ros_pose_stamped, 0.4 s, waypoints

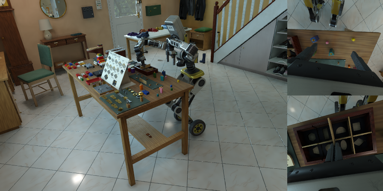R 394 -175 870, -29 -5 -96, -19 98 1, 3. L 240 160 971, 0 0 -100, 0 100 0, 110. Base. Camera 1158 1875 1609, -30 -84 -45, -92 37 -8
right_pose: {position: {x: 0.3936, y: -0.1746, z: 0.8696}, orientation: {x: 0.095, y: -0.984, z: 0.011, w: 0.149}}
right_gripper: {position: 0.0027}
left_pose: {position: {x: 0.2404, y: 0.1605, z: 0.9706}, orientation: {x: 0.000, y: 1.000, z: 0.000, w: 0.000}}
left_gripper: {position: 0.1100}
base: {forward: 0.0000, left: 0.0000, turn_left: 0.000}

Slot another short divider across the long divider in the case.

right_pose: {position: {x: 0.3940, y: -0.1741, z: 0.8647}, orientation: {x: 0.095, y: -0.984, z: 0.010, w: 0.149}}
right_gripper: {position: 0.0000}
left_pose: {position: {x: 0.2403, y: 0.1605, z: 0.9707}, orientation: {x: 0.000, y: 1.000, z: 0.000, w: 0.000}}
base: {forward: -0.0001, left: 0.0001, turn_left: 0.000}
